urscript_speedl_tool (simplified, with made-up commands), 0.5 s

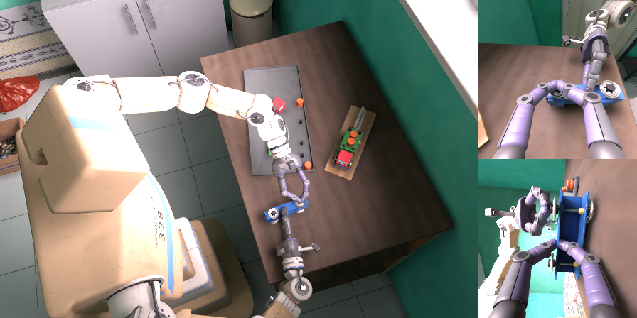R 61 1205 395, -11 0 99, 2 100 0, 0, tips 0 -6 145, 0 7 146. L 111 1181 427, 35 55 -76, -91 1 -42, 0, tips 0 5 145, 0 -4 146. Base. Camera 1257, -6 90 43, 100 6 0

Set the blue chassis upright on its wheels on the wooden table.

right: speedl(in_tool([-0.001, 0.000, 0.000, 0.00, 0.00, 0.00]), a=5)
right: rq_move(255)
right: set_thumb([0.000, 0.000, 0.000])
right: set_index([0.000, 0.000, 0.000])
left: speedl(in_tool([0.009, 0.000, -0.005, 0.00, 0.00, 0.00]), a=5)
left: rq_move(255)
left: set_thumb([0.000, 0.000, 0.002])
left: set_index([0.000, 0.001, 0.001])
set_base([0.000, 0.000, 0.000])
